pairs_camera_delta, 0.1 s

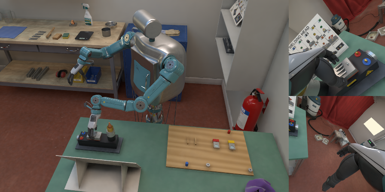R -489 -113 1772, 1 77 64, -83 37 -43, 96, tips 15 -12 123, 21 106 124, 4 106 125. L -328 241 1557, 0 77 64, 14 -63 76, 62, tips 15 -8 125, 23 -85 126, 6 -85 125. Base. Camera 1283, -1 -77 -64

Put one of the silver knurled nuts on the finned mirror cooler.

R: position x=+0 y=+0 z=+0 | L: position x=+12 y=-7 z=-33 rotation rx=+0.0 ry=-1.7 rz=-1.4 grip=-1 thumb thumb_x=+0 thumb_y=+0 thumb_z=+0 index index_x=+0 index_y=-1 index_z=+0 middle middle_x=+0 middle_y=+0 middle_z=+0 | base forward=+0 left=+0 turn_left=+0.0
